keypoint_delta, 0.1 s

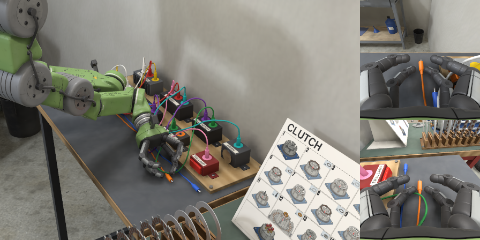R -30 872 1163, 42 43 -80, -89 0 -46, 36, tips 18 -26 131, 18 26 130, -18 16 146, -18 -16 146. L -326 873 1664, -45 43 78, 87 0 50, 36, tips 18 26 131, 18 -26 130, -18 -16 146, -18 16 146. Base. Camera 904, 0 52 85, 100 -1 0

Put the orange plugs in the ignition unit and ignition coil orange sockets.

R503507498501495497492495495t500501499i500500501m500499499r500500500 L506505505486495499483495487i500500500m500500500r500500500 B500500500
